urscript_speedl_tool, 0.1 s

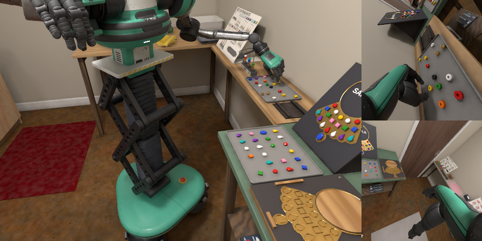R -197 93 429, 0 100 0, 73 0 -69, 96, tips 15 -12 123, 21 106 124, 4 106 125, -13 107 122, -28 104 102. L 450 492 1102, 41 91 11, -36 4 93, 11, tips 15 -28 124, 15 -66 126, 6 -43 74, -9 -41 66, -21 -39 59. Base. Camera 1334, -2 55 84, 100 4 0

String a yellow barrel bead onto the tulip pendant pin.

speedl(in_tool([0.000, 0.000, 0.000, 0.00, 0.00, 0.00]), a=5) # right
rq_move(0) # right
set_thumb([0.000, 0.000, 0.000]) # right
set_index([0.000, 0.000, 0.000]) # right
set_middle([0.000, 0.000, 0.000]) # right
set_ring([0.000, 0.000, 0.000]) # right
set_little([0.000, 0.000, 0.000]) # right
speedl(in_tool([0.005, 0.000, 0.011, 0.00, 0.00, 0.00]), a=5) # left
rq_move(224) # left
set_thumb([0.000, 0.000, 0.000]) # left
set_index([0.000, 0.000, 0.000]) # left
set_middle([0.000, 0.000, 0.000]) # left
set_ring([0.000, 0.000, 0.000]) # left
set_little([0.000, 0.000, 0.000]) # left
set_base([0.000, 0.000, 0.00])
